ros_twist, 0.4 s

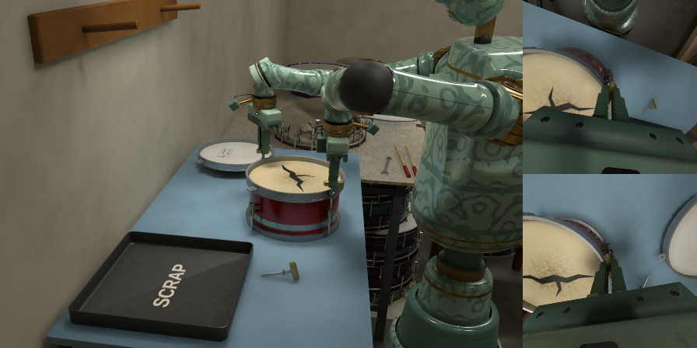R 556 -98 160, -1 0 -100, 58 -81 0, 7. L 361 101 161, 1 -1 -100, -7 100 -1, 7. Base. Camera 388 1234 649, 12 -91 -39, -99 -14 2

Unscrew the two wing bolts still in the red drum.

right_twist: {linear: {x: 0.000, y: 0.000, z: 0.000}, angular: {x: 0.01, y: 0.00, z: 1.42}}
right_gripper: {position: 0.041}
left_twist: {linear: {x: 0.000, y: 0.000, z: 0.000}, angular: {x: 0.00, y: 0.03, z: 1.41}}
left_gripper: {position: 0.040}
cmd_vel: {linear: {x: 0.000, y: 0.000}, angular: {z: 0.000}}
